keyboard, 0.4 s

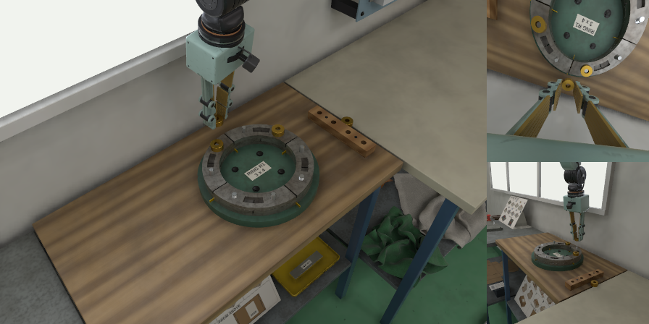R -98 655 744, -15 98 13, -62 1 -78, 30. Base. Camera 1585, -4 74 67, 100 5 0

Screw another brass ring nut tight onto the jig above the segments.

> d7 r1 s32 q25 x30
